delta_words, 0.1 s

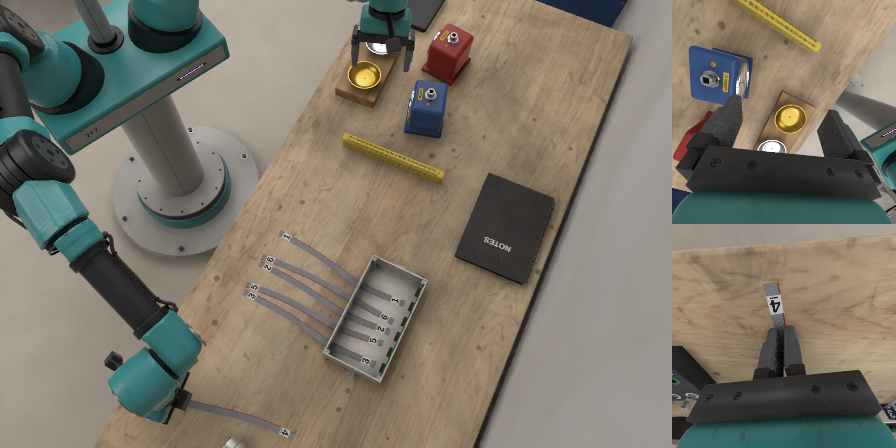R -305 1132 129, 0 100 1, 34 0 94, 6. L 90 972 772, -5 95 -31, -99 -1 12, 94. Camera 1144, 0 92 39, 100 0 0

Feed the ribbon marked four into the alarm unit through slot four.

R close 3 L right 0
